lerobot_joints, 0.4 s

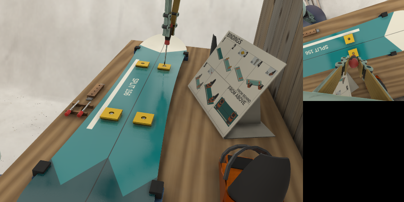R joints 57 41 72 2 68 -121, 537 -747 190, 1 4 -100, 90 -44 0, 32. Torso joints 20. Base. Camera -764 -834 483, 88 10 -46, 14 -99 7
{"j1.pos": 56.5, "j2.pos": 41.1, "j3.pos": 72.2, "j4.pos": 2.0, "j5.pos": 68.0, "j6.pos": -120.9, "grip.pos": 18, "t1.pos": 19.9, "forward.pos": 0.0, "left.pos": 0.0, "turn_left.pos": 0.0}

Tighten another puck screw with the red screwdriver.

{"j1.pos": 56.5, "j2.pos": 41.4, "j3.pos": 72.9, "j4.pos": 2.0, "j5.pos": 67.1, "j6.pos": -118.2, "grip.pos": 13, "t1.pos": 19.9, "forward.pos": 0.0, "left.pos": 0.0, "turn_left.pos": 0.0}
